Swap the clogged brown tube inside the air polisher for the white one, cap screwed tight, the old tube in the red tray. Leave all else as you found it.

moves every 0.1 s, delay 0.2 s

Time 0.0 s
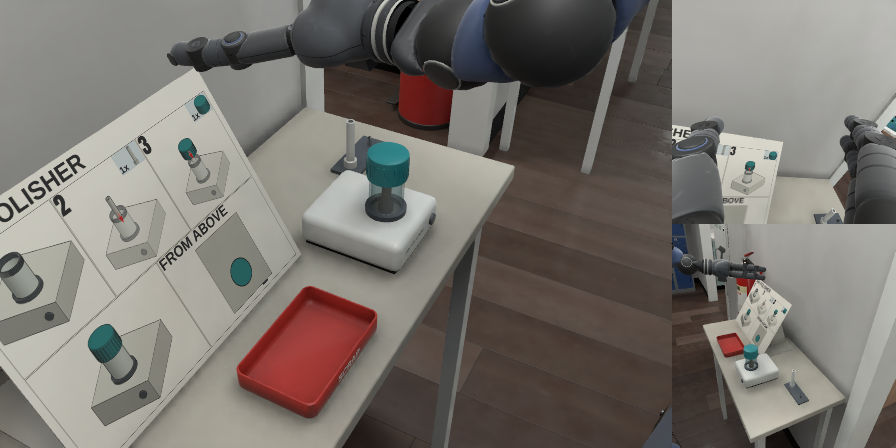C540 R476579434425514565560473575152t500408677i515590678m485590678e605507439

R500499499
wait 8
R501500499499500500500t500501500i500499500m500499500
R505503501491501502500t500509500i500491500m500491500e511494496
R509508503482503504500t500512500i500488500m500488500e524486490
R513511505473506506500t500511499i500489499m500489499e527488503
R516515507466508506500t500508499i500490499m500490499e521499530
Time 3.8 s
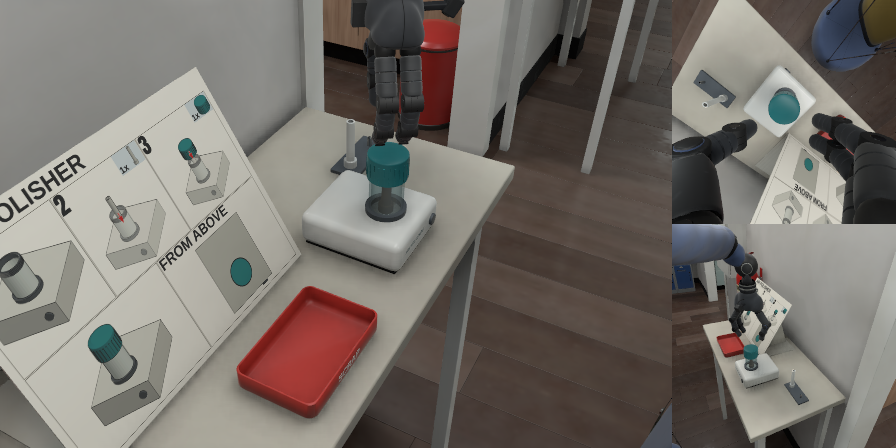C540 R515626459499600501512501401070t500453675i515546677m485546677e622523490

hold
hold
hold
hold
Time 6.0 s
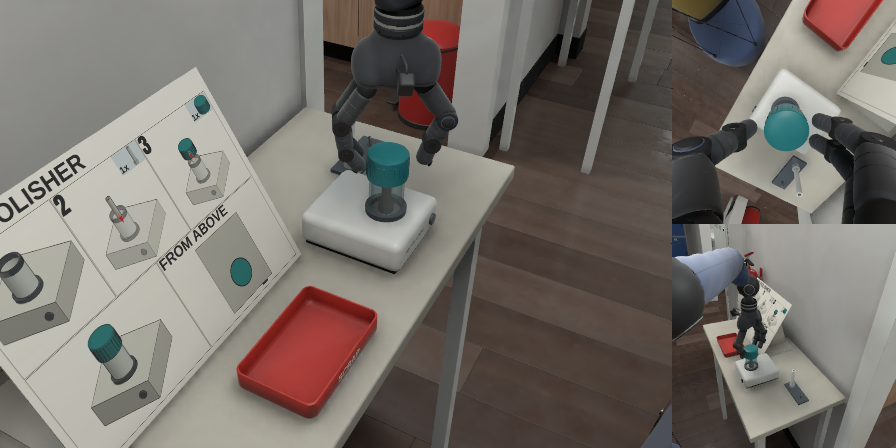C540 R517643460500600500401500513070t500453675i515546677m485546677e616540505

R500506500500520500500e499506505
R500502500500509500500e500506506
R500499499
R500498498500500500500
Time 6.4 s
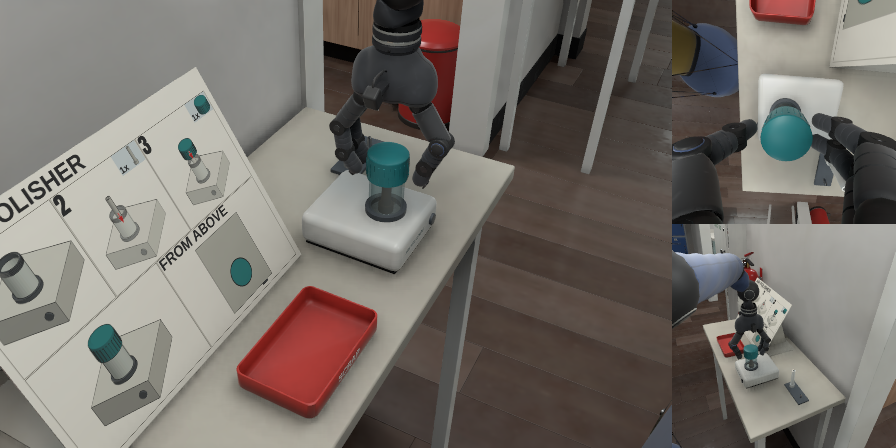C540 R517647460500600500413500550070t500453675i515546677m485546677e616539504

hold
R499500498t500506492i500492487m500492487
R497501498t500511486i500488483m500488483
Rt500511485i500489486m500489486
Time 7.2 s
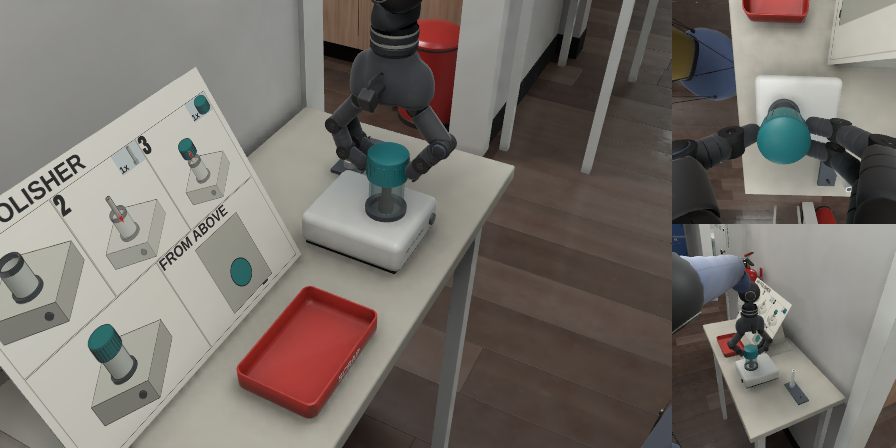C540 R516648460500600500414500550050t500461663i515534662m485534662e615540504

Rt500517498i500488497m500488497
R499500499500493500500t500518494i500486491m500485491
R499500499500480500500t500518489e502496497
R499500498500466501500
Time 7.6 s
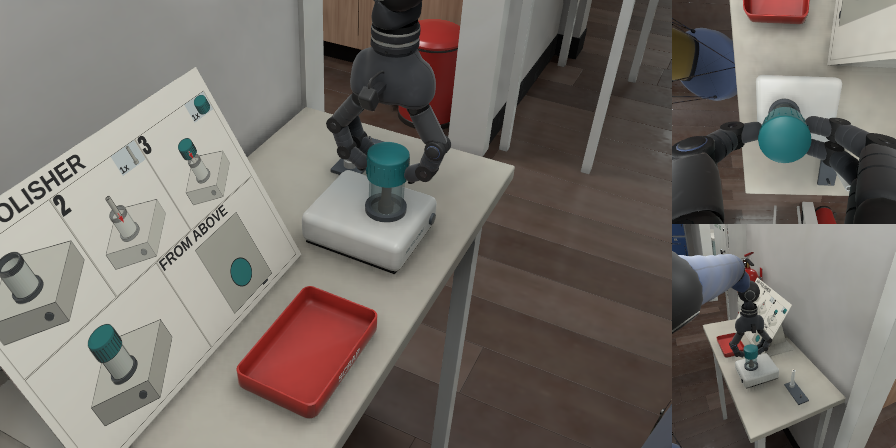C540 R517647459500600500412500548048t500463668i515534663m485534663e615540504

R499499498501456501500m500487493e504489492
R499497498501451501500t500517492i500488495m500488495
R499496498501448501500t500515494i500490496m500490496e505486489
R500496498500447501500t500514495i500492497m500492497e506487489
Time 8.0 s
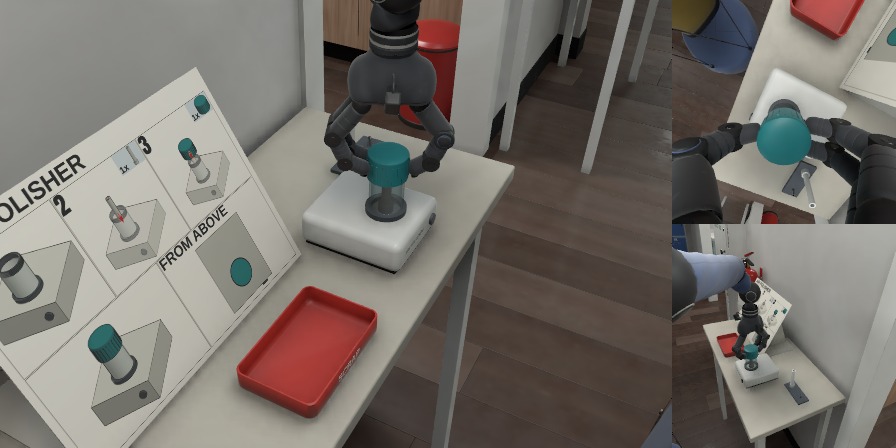C540 R516648459501600500400501492048t500462665i515533660m485533660e615536501

R500496498500447501500t500512497i500494498m500493498e505486488
R500496498500448501500t500511497i500495498m500494498e504487488
R500496498501448501500t500510497m500495498e504487487
R500497497501448501500t500509497i500495498e503488487
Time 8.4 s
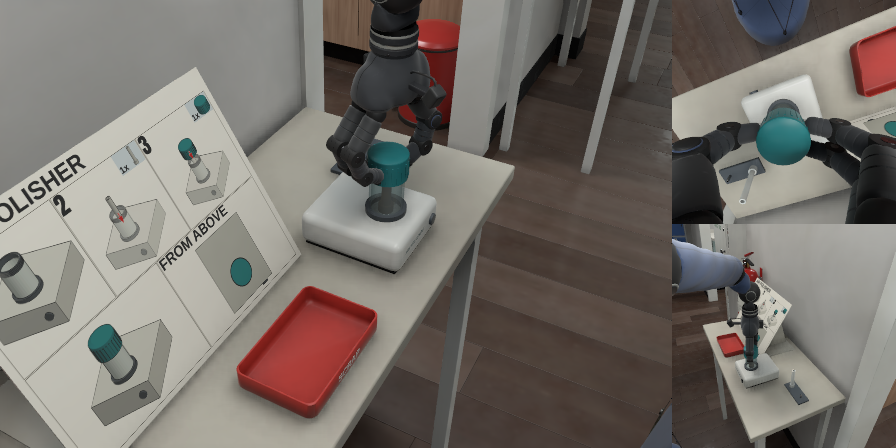C540 R516648459500600500433500426049t500461665i515533661m485533661e618530495

R500497498500448500500i500496498m500495498
R500497498500448500500e503487486
R500497498500448500500i500496499m500496499
R501497497501448500500e503486483
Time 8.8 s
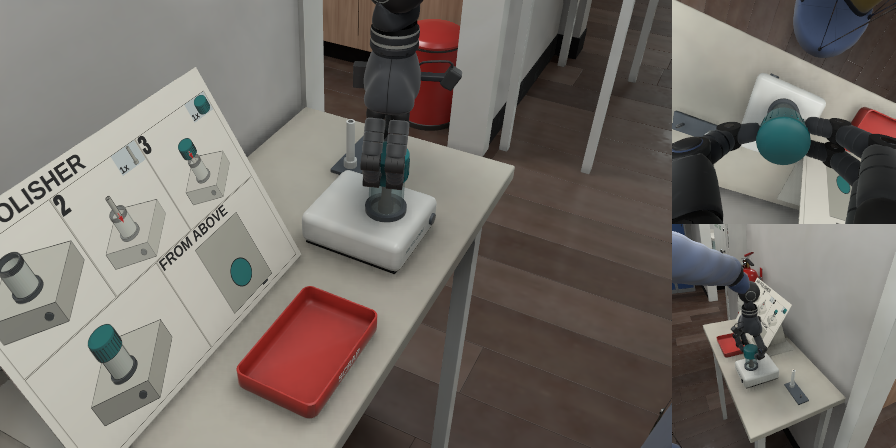C540 R516648459500600500502500400050t500461665i515533660m485533661e619524490

R500497498500447500500
R500497498500447500500e503487482
R500497498500448501500
R501497498501448501500t500511496i500494498m500494498
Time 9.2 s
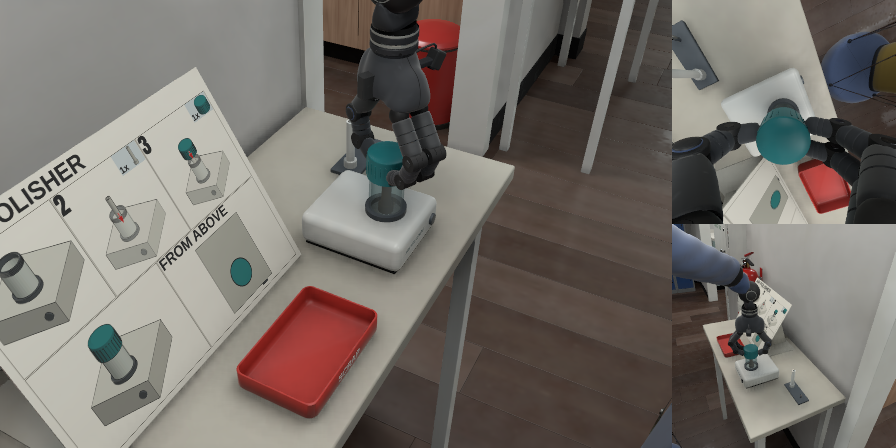C540 R516648459500600500571499429050t500461665i515533661m485534661e620519482

R501497498501448500500t500514494i500493497m500492497e501487480
R500497498501448500500m500493497
R500497498500448500500t500513492i500492498m500492498e501488479
R501497498500448501500t500512493i500492498
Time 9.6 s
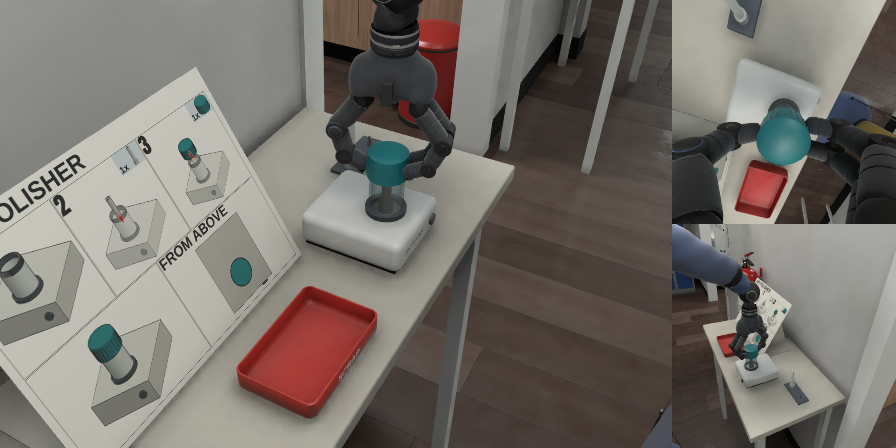C540 R516648459500600500600500497049t500462665i515533661m485533661e621513474

R501497498500448501500t500509494i500494499m500494499
R500497498500448501500t500508495i500496499m500495499e499489478
R500497498500448501500t500506496i500497499m500497499
R500497498501448501500t500505497
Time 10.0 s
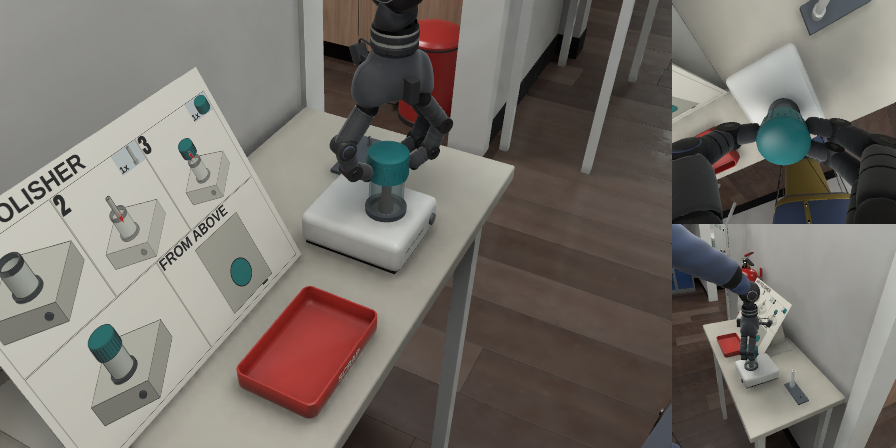C540 R517648460500600500575500566049t500462663i515533661m485533661e621509464

R500498499500447501500t500506498i500495499m500495499
R499498499500446500500t500508497i500493498m500494498e496493476
R499498499500446500500
R499498498500446500500
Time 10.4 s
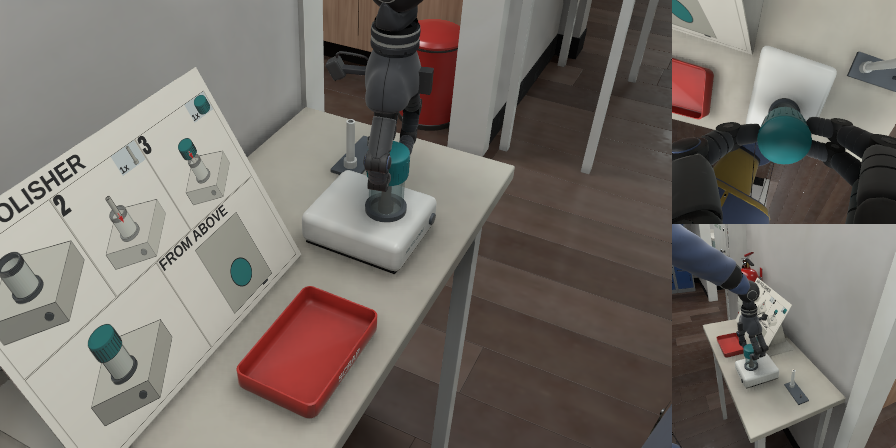C540 R517647460500600500508500600050t500462662i515534661m485534661e620505454

R499498498500452500500t500508497
R499498498500471500500
hold
hold
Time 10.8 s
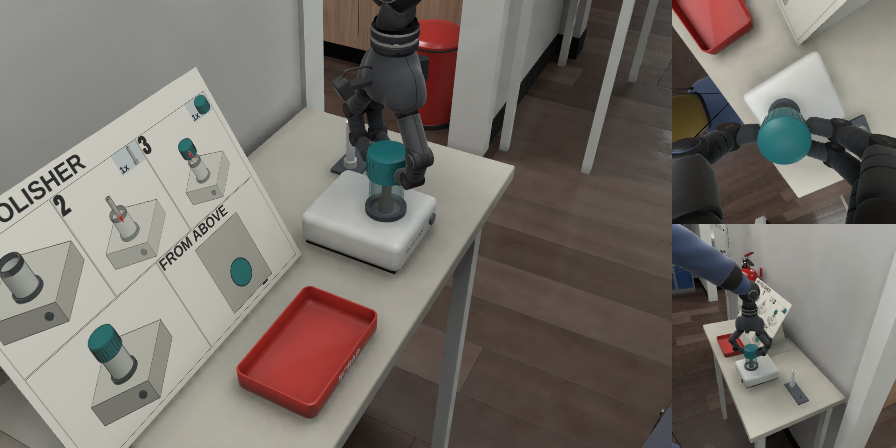C540 R517647460500600500447500585049t500462662i515534661m485534661e619502445

R500499499500500500500
hold
hold
hold
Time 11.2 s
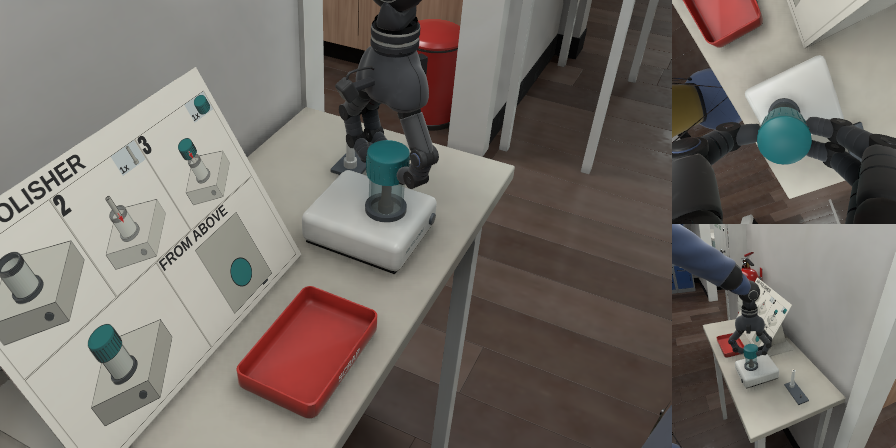C540 R517647460500600500445500584049t500462662i515534661m485534661e619502446

hold
R499498498500503500500t500504499i500497499m500497499e499502507
R498498497500507500500t500500501i500499500m500499500e501504514
R499498498500513500500t500499502i500501503m500501503e502507524
R499498498500519500500t500497505i500503505m500502505e503511535
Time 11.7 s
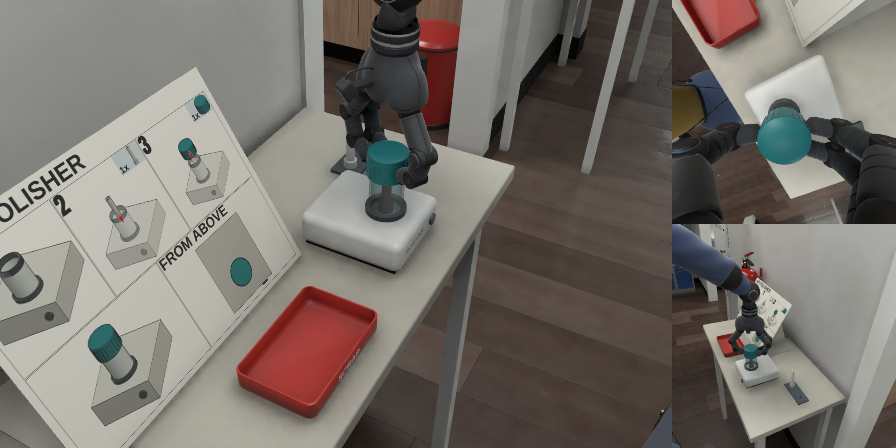C540 R517647460500600500449500586050t500461663i515535661m485534661e619503448

R499499498500533500500t500496506i500501505m500501505e503517548
R500499499500546500500i500503505m500502505
R501499499500552499500t500497503m500502505
R500498497500553499500t500498501i500503503m500503503
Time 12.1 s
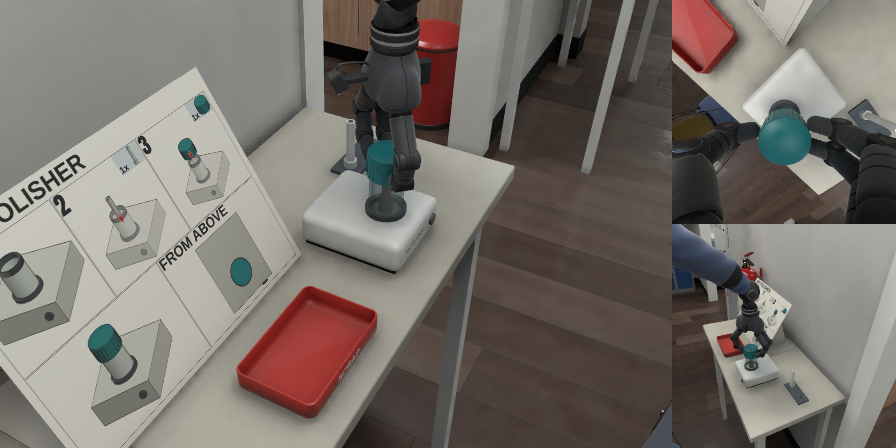C540 R516647460499600500492500600058t500457669i515537667m485537667e621508464

R500499497500553499500t500501499i500502501m500502501
R500499499500553500500t500502498e498513523
R500499499500553500500
R500499498500553500500
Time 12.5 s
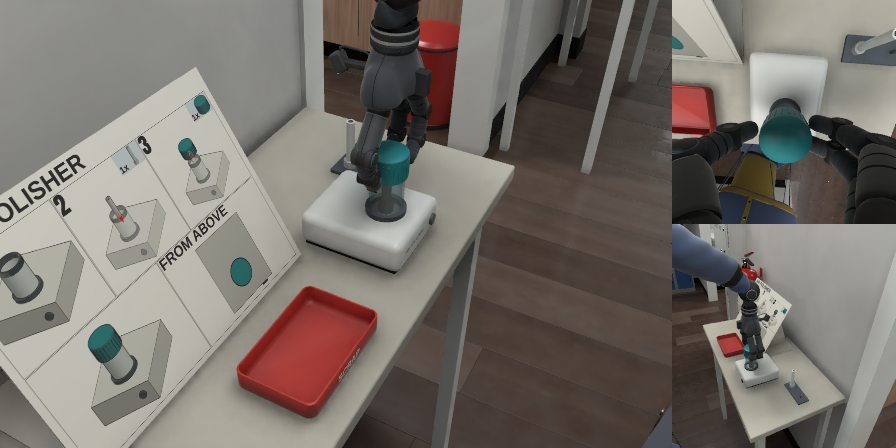C540 R516647459500600500564500577061t500457669i515540669m485540670e621513475

R500499498500553499500t500500499e497514519
R500500499500553499500
R500499498500553499500e496513517
R500499498500552500500
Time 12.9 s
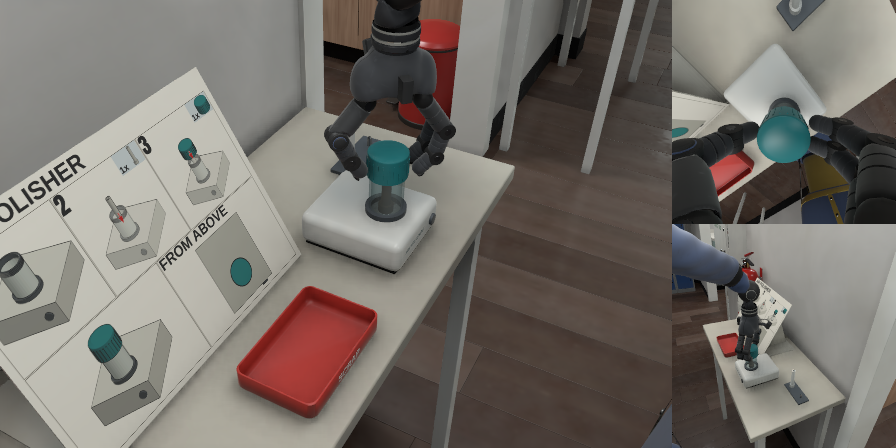C540 R517647459500600500599500511060t500458668i515540669m485540670e621519483

R500499499500551500500
R500500499500550499500e495514515
R499499498500550499500
R499499497500550499500e495513513
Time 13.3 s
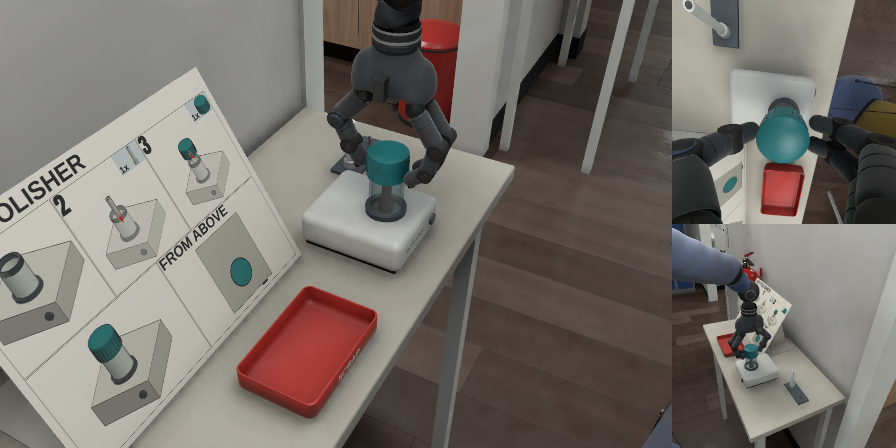C540 R517647459500600500581500441060t500458668i515540669m485540670e620525490

R500499498500551500500
R500499499500551500500e496514514
R500499499500551500500
R499499498500550499500e494514512
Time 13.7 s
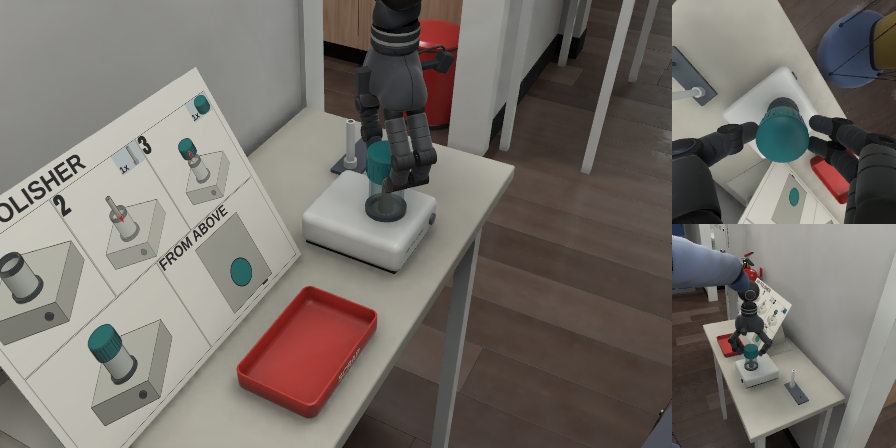C540 R516647459499600500520500402060t500458668i515540669m485540670e618530496

R499499498500550499500
R500499498500551499500e495513512
R500499499500551500500
R500499499500551500500e496513511
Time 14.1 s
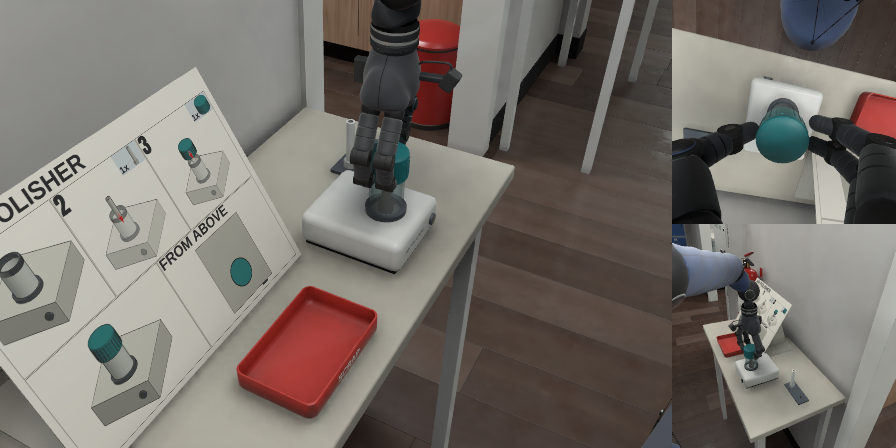C540 R516647459500600500449500414060t500458668i515540669m485540670e616536501

R499500499500550500500
R499499499499550500500t500503497i500495493m500496493e496513510
R500499499499551500500t500505493
R501499499500548500500i500496492m500496492e497511508
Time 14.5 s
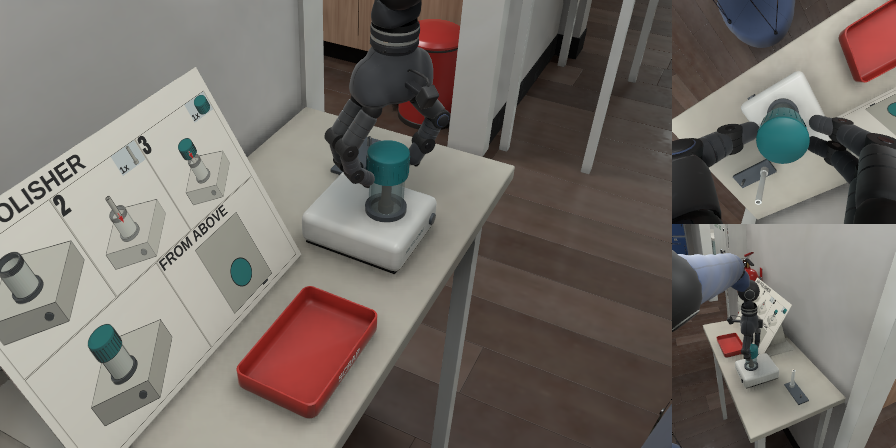C540 R516647459500600500405500470058t500458667i515539668m485539668e615541505

R500500498500529499500t500501500i500496496m500496496e498503501
R499499498500507500500t500500504i500499501m500499501e500493494
R499498498500493500500t500504504i500498502m500498502e504486490
R500499498500486500500t500510500i500496501m500496501
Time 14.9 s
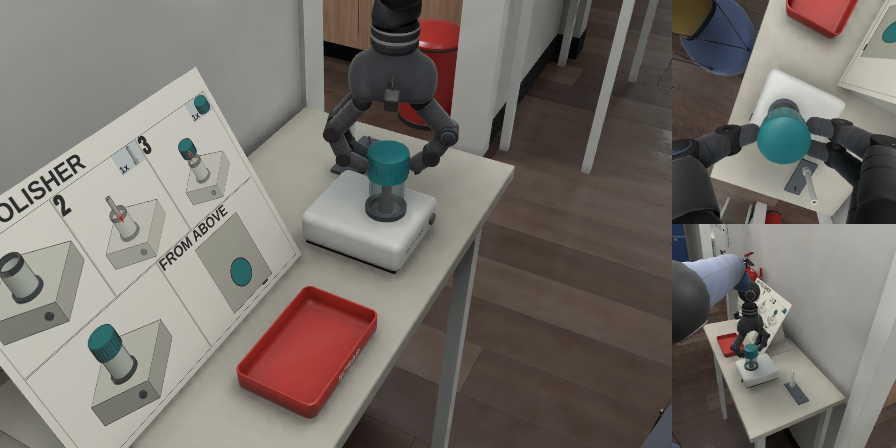C540 R516647459500600500401500513052t500460664i515534661m485534661e614542506

R500499499501473500500t500509499i500495499m500495499e503491492
R500499499501459500500t500509495i500493495m500494495
R499499498500451500500m500494495e504488490
R499499499500449500500i500494496
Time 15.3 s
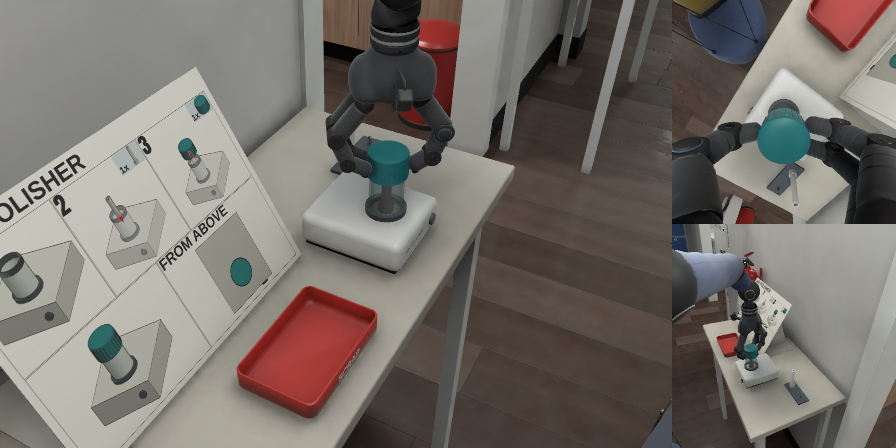C540 R516647459500600501403500477050t500462666i515534662m485534663e616537501

R499498498500450501500e505488490
R499497498500453501500i500495498m500495498e504493495
R499497498500455501500
R499497499500453501500
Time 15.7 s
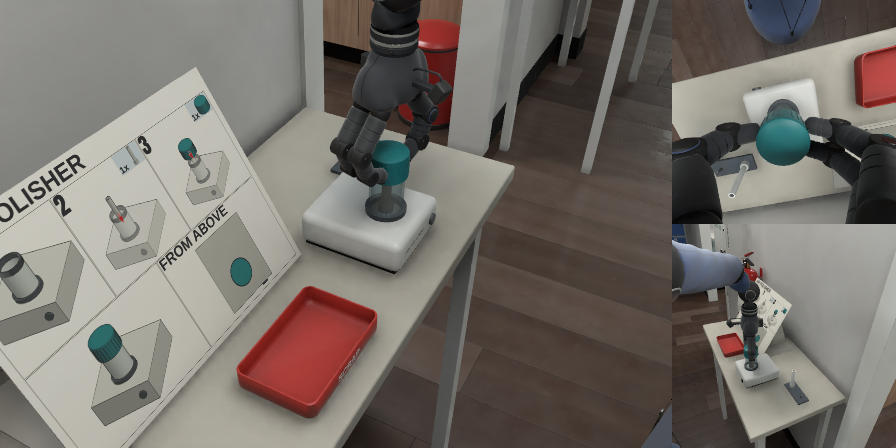C540 R517647459500600500442500419050t500461664i515533660m485533660e617532497

R499497498501451500500
R499497498501449500500
R499497498500448500500e503487487
R499497498500447501500
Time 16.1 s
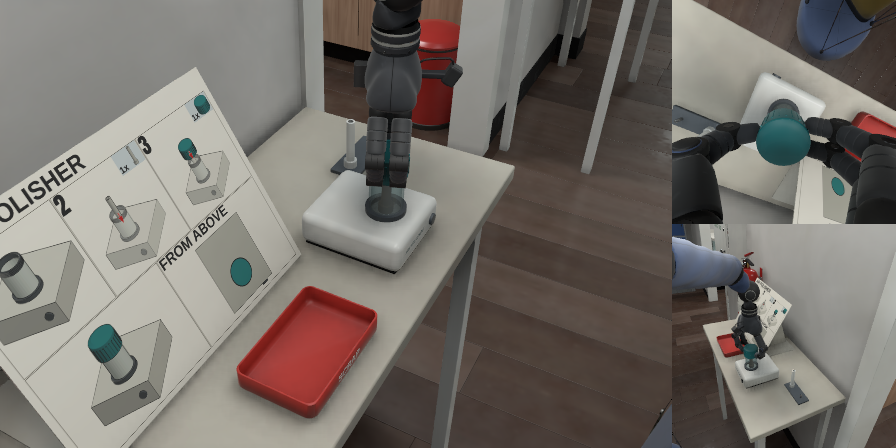C540 R517647459500600500508500400050t500461664i515533660m485533660e618528494

R499497497501447501500e504486484
R499497497501447500500
R499497497501447500500e502486482
R499497497500447500500
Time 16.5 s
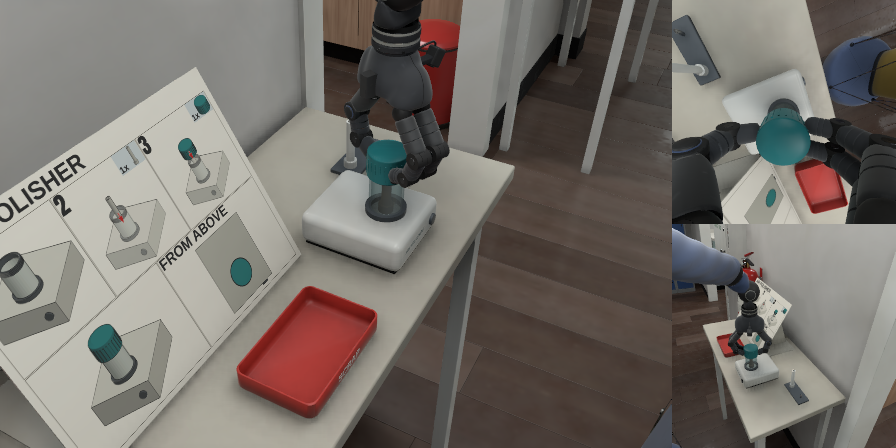C540 R517647460500600500574500433050t500461664i515533660m485533660e620522487

R500497497500447500500e503487482
R500497497500447500500
R500497497501448501500
R500497497501448501500e501487480
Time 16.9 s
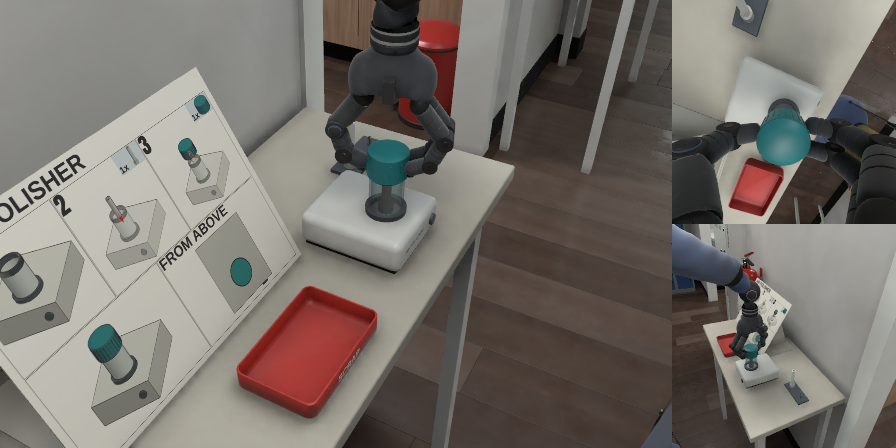C540 R517647460501600500600499503050t500461664i515533660m485533660e621517480

R500497497500447500500
R500497497500447500500e499488478
R500497498500447501500
R500497498501447501500
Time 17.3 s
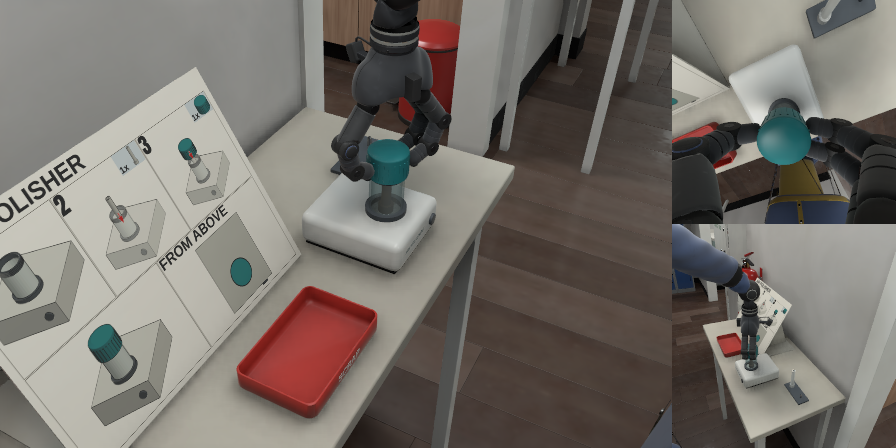C540 R516647459501600500570500571049t500462664i515534660m485534660e621512471

R500498498501447500500e498490476
R499497498500447500500
R499497498500448500500
R500498498500448500500e497491475
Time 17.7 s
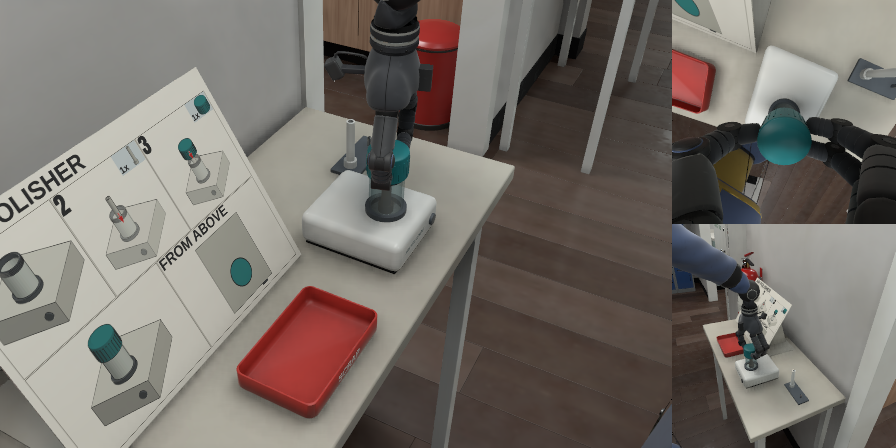C540 R516647459500600500501500600049t500462664i515535660m485534660e621507461

R499498498500447500500
R499498498500448500500
R499498498500465501500
R499498498501485501500
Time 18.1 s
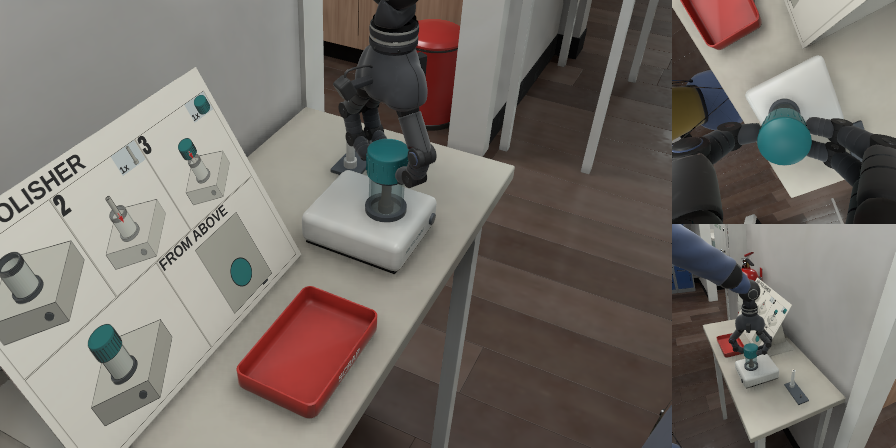C540 R516647459501600500432501574049t500462664i515534660m485534660e620504451

hold
hold
R500499498500500500500
hold
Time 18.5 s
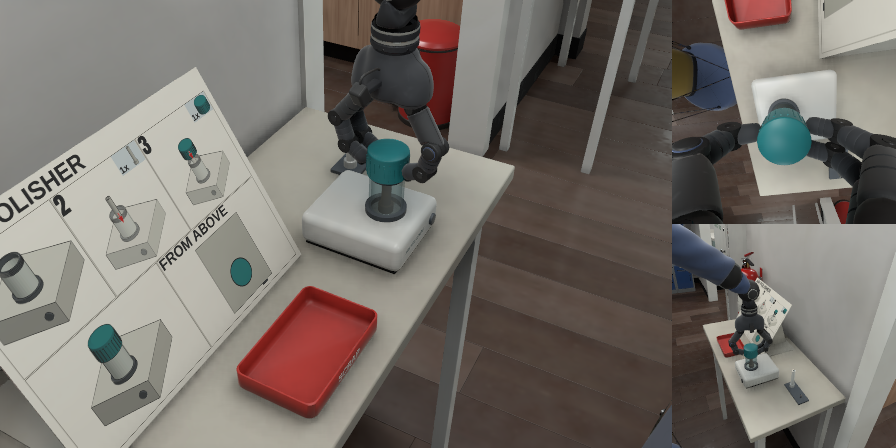C540 R516647460500600500423500564049t500462664i515534660m485534660e620503449

hold
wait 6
R499498498500504500500t500505498i500496499m500497499e499503508
R499498498500508500500t500501500i500499500m500499500e500505515
R499498498500513500500t500498502i500501502m500501500e501508524
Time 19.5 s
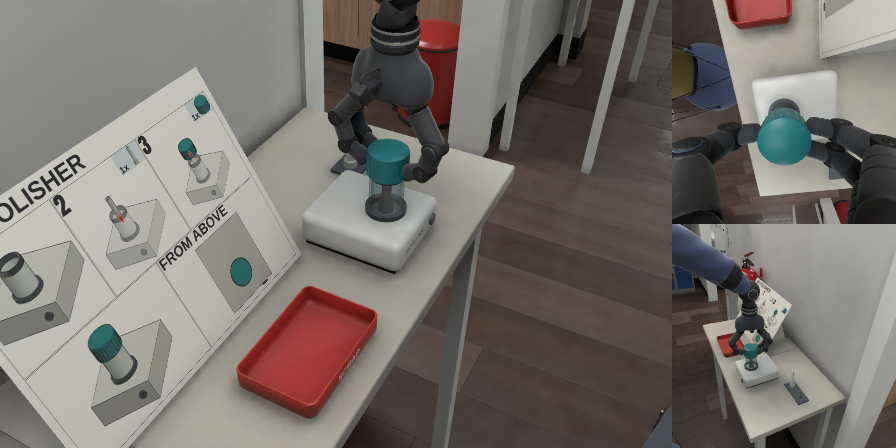C540 R517647459500600500423500564049t500462664i515534660m485534660e620503450

R499498498500519500500t500498504i500503505m500503503e502510530
R500498498500533500500t500496506i500504507m500504505
R500499499500546500500t500495506i500504506m500504506
R500499499500552499500t500497503i500502504m500503506
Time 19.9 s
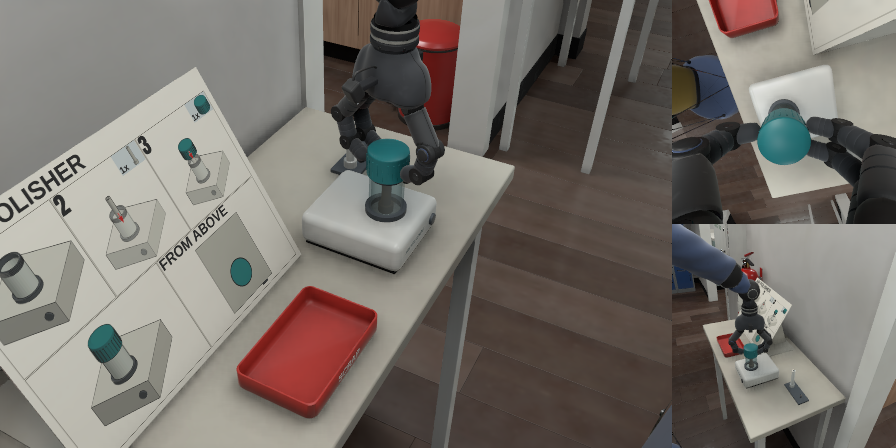C540 R516646459500600500439500579055t500460667i515537664m485537662e621507460

R500499499500552499500t500500499i500501502m500502504
R500499499500552500500t500499499
R500499498500552500500t500502497e499512521
R501499498500553500500
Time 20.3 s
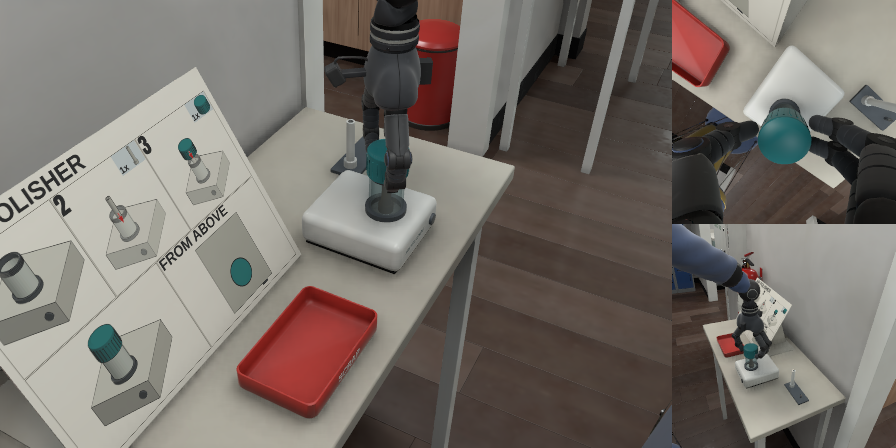C540 R516646459500600500508500600061t500457670i515540669m485541669e622512471

R500499498500553499500
R500499499500552499500e496513520
R500499499500552500500
R500499498500552500500
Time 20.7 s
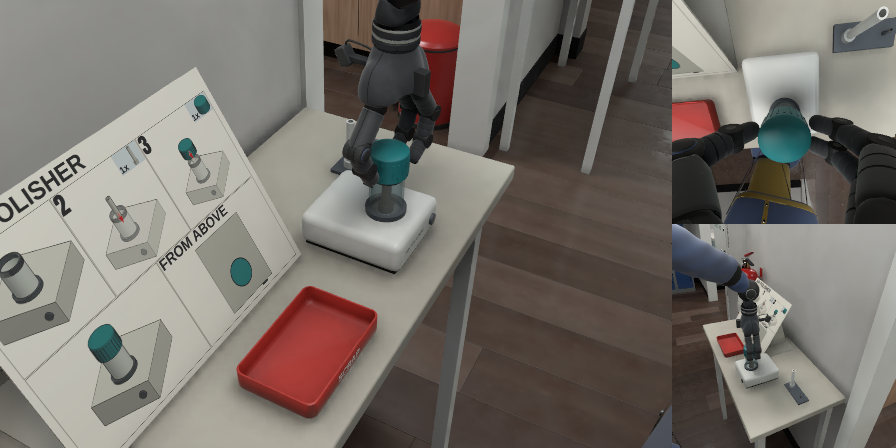C540 R517646459500600500575500566060t500458668i515540669m485541669e621517479

R500500498500552499500e496514518
R499499498500552499500
R499499497500552500500e495514516
R500499498500553500500
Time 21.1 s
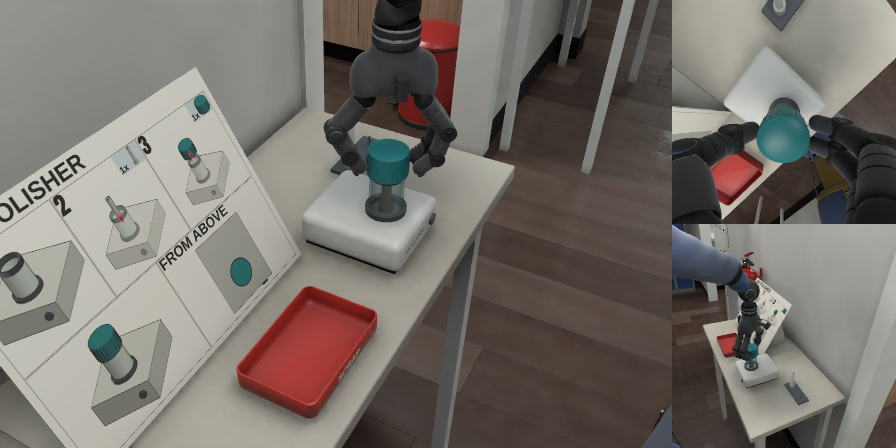C540 R517646459500600500600500497060t500458668i515540669m485541669e620522487

R501499498500553499500e495514515
R500499499500552499500
R499500498500552500500e495514514
R499500498500552500500
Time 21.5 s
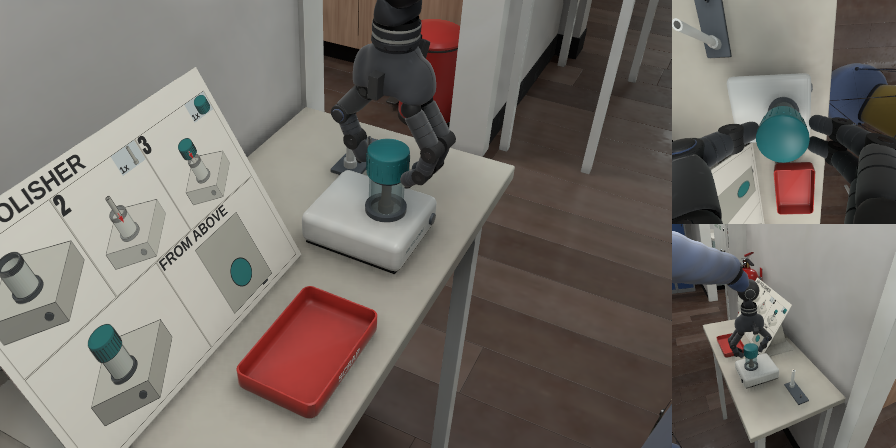C540 R517646459500600500570500428060t500458668i515540669m485541669e619528494

R500499498500551500500e495514513
R500499499499550499500
R500499499499550500500e495513511
R499499499500550500500
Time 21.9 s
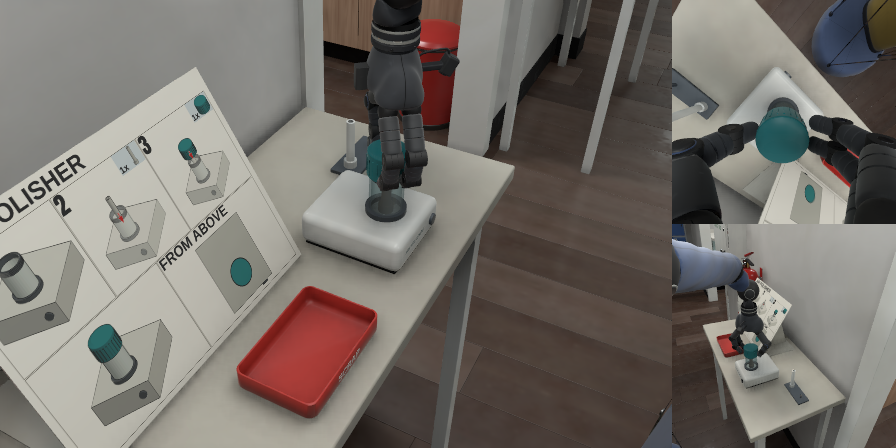C540 R516646459499600500503500400060t500458668i515540669m485541669e617534499

R500498498500550499500
R500499498500550499500e495514511
R499500500500550500500
R500500499500550500500e496512509
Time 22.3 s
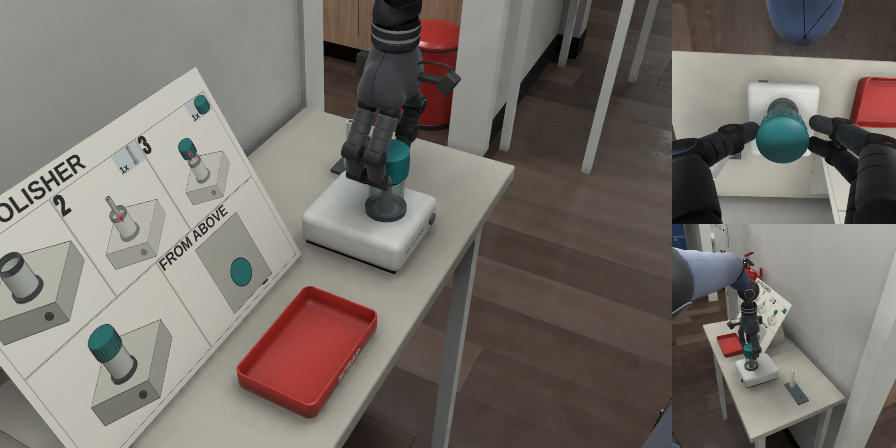C540 R516646459500600500435500424060t500458668i515540669m485541669e615539503

R500499499499550500500t500503495i500495492m500495492
R500499498500550500500t500504493e496512508
R500500498500545499500t500504494i500496493m500495493
Rt500499503i500500499m500499500e498501500
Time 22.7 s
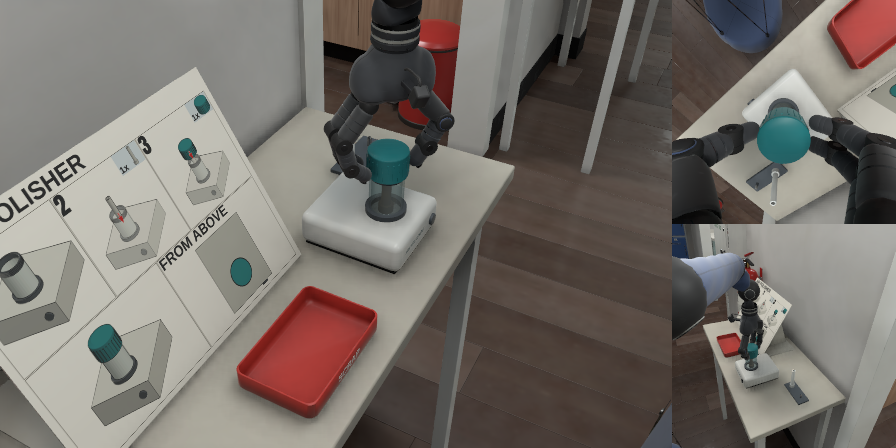C540 R516646459499600500401499486055t500460666i515537665m485537665e614544507

R499499498500503500500t500501504i500499501m500499501e502493496
R500498498500491500500t500505503i500496501m500496501e503492495
R500499499500484500500t500509499i500494499m500494499
R500499499500470500500i500495499
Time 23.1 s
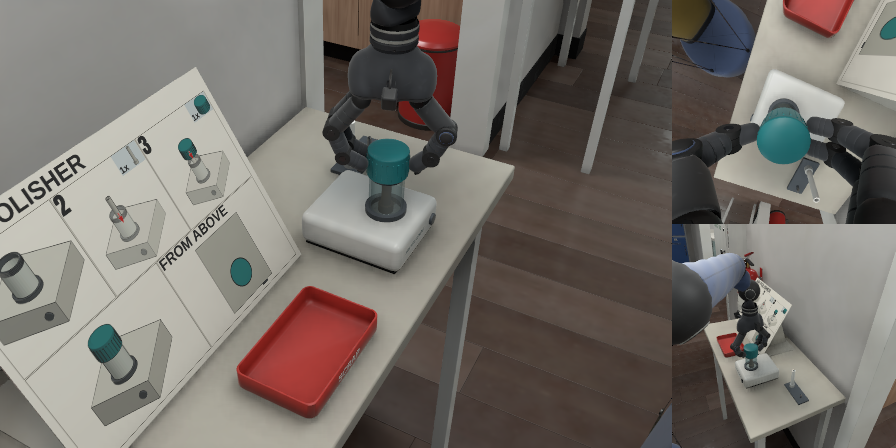C540 R516646459500600500401500514052t500460666i515535662m485535663e614542506

R500499499500457500500t500508495i500495496m500494495e504491493
R500499499501450501500
R499498498501449501500m500494496
R499497498500450500500e504488491
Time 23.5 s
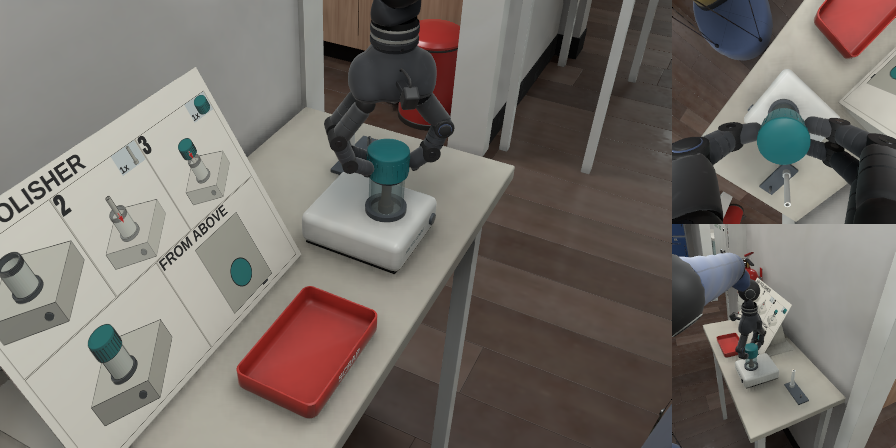C540 R516647459500600500406500466048t500462665i515533661m485534661e615539503

R499496498500450500500m500495498
R500496498501450501500e505486489
R500496499500450501500t500510494i500494499m500493498e505487489
R499496498500450500500e504487488
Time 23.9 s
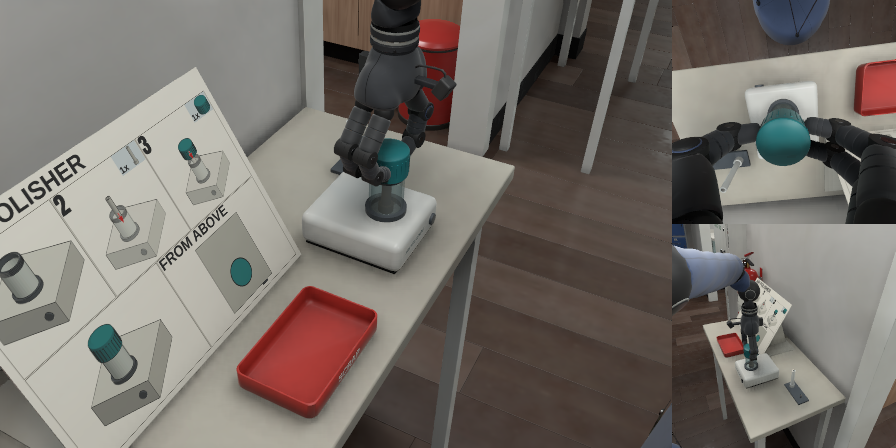C540 R517647459500600500452500412049t500462664i515532660m485533660e617534499

R499496498501450500500e502488487
R499496498501449500500e503487486
R499496498501448500500e503486486
R499496498501448501500t500509495i500496498m500495498e504486485
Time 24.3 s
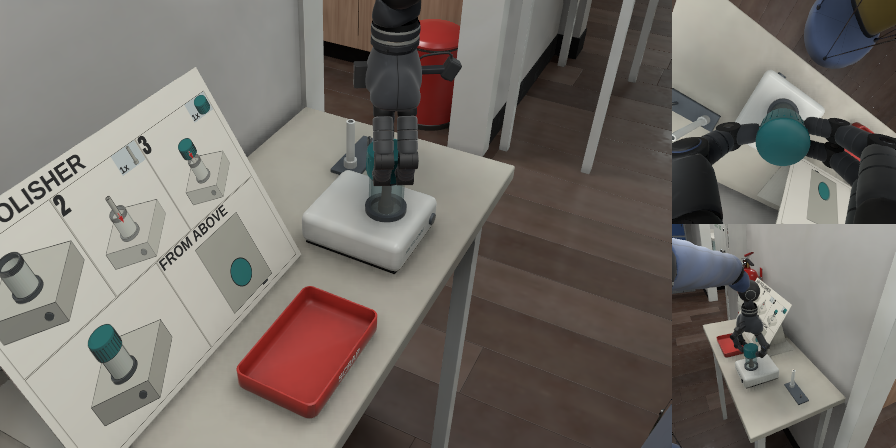C540 R517647459500600500523500403048t500462663i515532660m485533660e619528494

R499496498501448501500t500508496e504486485
R500496498501447500500e503486484
R500497498501447500500e502486483
R500497498500448501500t500508496
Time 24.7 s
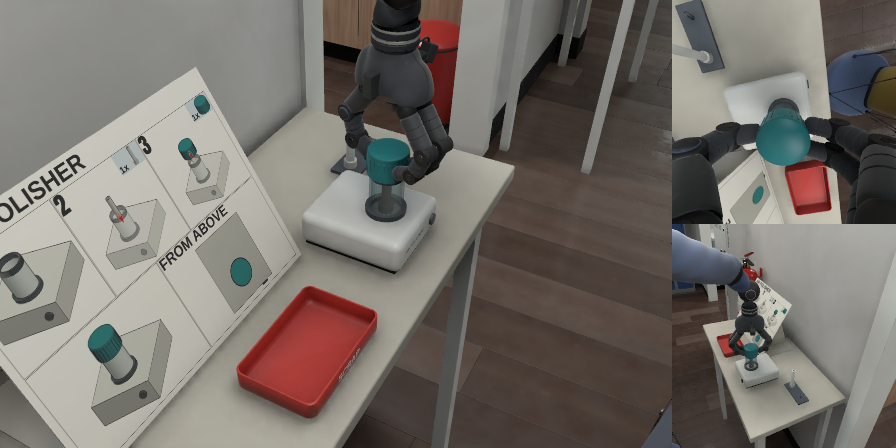C540 R517646459500600500583500445048t500462662i515532660m485533660e620522487

R500496498500448501500m500494498e503487482
R500496498501447500500i500494498e502486479
R500497497501447500500e501487479
R500497497500447501500
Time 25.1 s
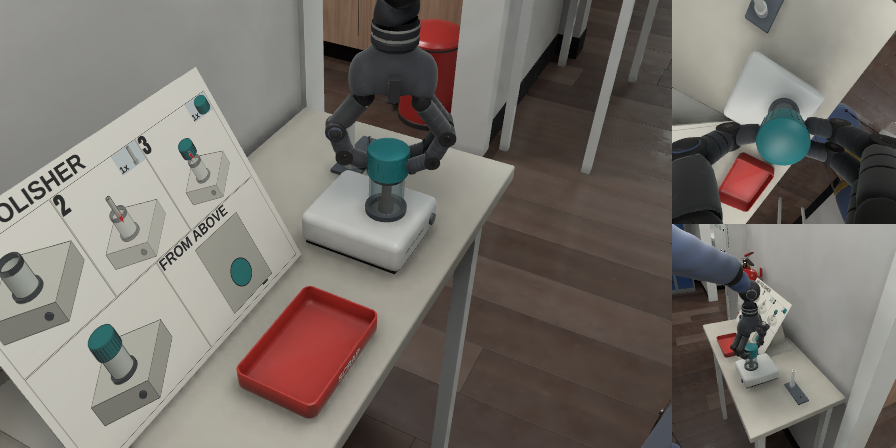C540 R517646460500600500598500517048t500462662i515532660m485533660e621516479

R500496498500448501500t500508497
R500497498500448501500e500488479
R500497498501447500500
R500497498501447500500
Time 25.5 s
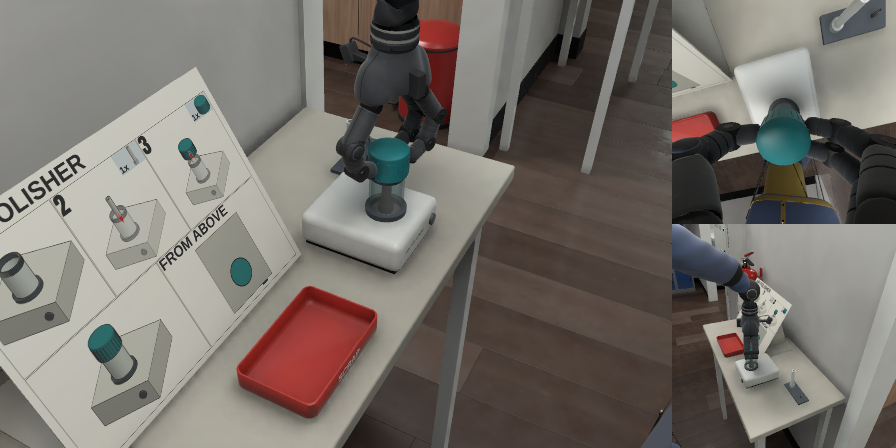C540 R517646460500600500559500581048t500462662i515533660m485533660e621511471

R500497498500447500500
R500497498499448501500
R500497498500448501500e499491477
R500497498500448500500i500493498m500492497
